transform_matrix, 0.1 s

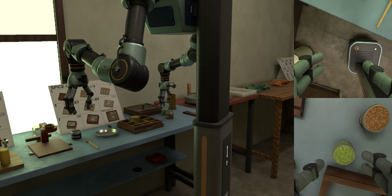R 414 -531 92, 0 0 -100, -1 100 0, 62, tips 0 -40 146, 12 39 147, -12 39 147. L 332 299 244, 0 0 -100, 0 -100 0, 65, tips 0 42 146, 12 -41 147, -12 -41 147. Base. Camera -463 1010 486, 54 -82 -20, -84 -55 -3
right matrix: -1.000 -0.006 -0.002 0.414 -0.006 1.000 0.000 -0.531 0.002 0.000 -1.000 0.092; gripper: 0.062; thumb: 0.000 -0.040 0.146; index: 0.012 0.039 0.147; middle: -0.012 0.039 0.147
left matrix: 1.000 0.001 -0.002 0.332 0.001 -1.000 0.002 0.299 -0.002 -0.002 -1.000 0.244; gripper: 0.065; thumb: 0.000 0.042 0.146; index: 0.012 -0.041 0.147; middle: -0.012 -0.041 0.147
base: 0.000 0.000 0.000

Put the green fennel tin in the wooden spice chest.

right matrix: -1.000 -0.006 -0.003 0.415 -0.006 1.000 -0.001 -0.529 0.003 -0.001 -1.000 0.069; gripper: 0.066; thumb: 0.000 -0.042 0.145; index: 0.012 0.041 0.147; middle: -0.012 0.041 0.147
left matrix: 1.000 0.001 -0.001 0.332 0.001 -1.000 0.001 0.299 -0.001 -0.001 -1.000 0.244; gripper: 0.066
